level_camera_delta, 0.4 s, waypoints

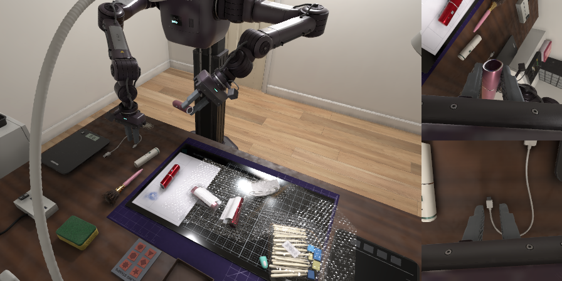R -299 679 835, -3 100 -6, -90 0 44, 22. L -65 471 739, -74 65 -18, -62 -76 -19, 26. Camera 716, 1 63 77, 100 -1 0

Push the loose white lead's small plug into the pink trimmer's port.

R505524503500500500500 L500500500500500500475
